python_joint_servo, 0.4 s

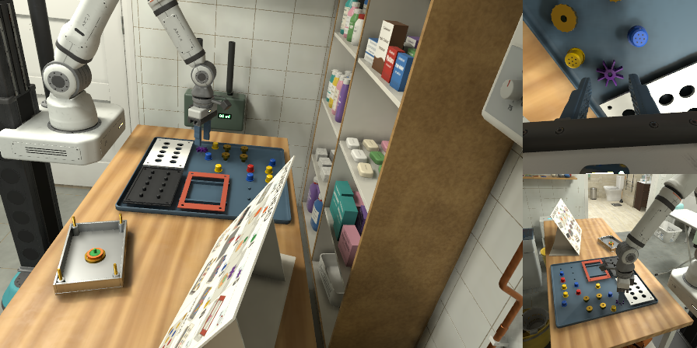R joints 2 24 123 0 33 20, 491 -18 49, 0 0 -100, -38 -92 0, 46. Torso joints 485. Base. Camera 643 -1196 614, 4 86 -50, 99 1 10
arm.servo_j([0.040, 0.427, 2.145, -0.006, 0.568, 0.358])
arm.gripper.move(0.046)
torso.move(0.485)
base.move(0.000, 0.000, 0.000)

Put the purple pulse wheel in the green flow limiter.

arm.servo_j([0.042, 0.487, 2.155, 0.003, 0.499, 0.348])
